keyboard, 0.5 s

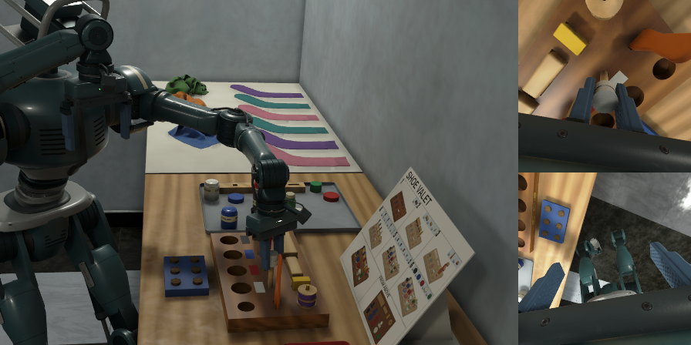R -293 461 1233, 0 100 0, -75 0 -66, 110. L 70 757 1291, 6 100 -6, -77 1 -63, 25. Base. Camera 859, 2 39 92, 100 -5 0

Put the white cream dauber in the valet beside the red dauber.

L> z40
